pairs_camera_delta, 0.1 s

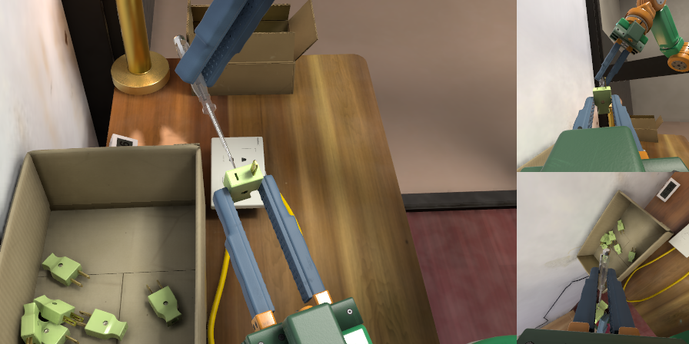R -47 -85 519, -55 73 40, 60 2 80, 12. L -9 21 486, -36 -87 34, 92 -27 28, 25. Camera 642, 1 -66 -75

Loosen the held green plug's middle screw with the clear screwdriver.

R: position x=+0 y=+0 z=+0 grip=-12 | L: position x=+0 y=+0 z=+0 rotation rx=-10.7 ry=-26.5 rz=+10.4 grip=-25
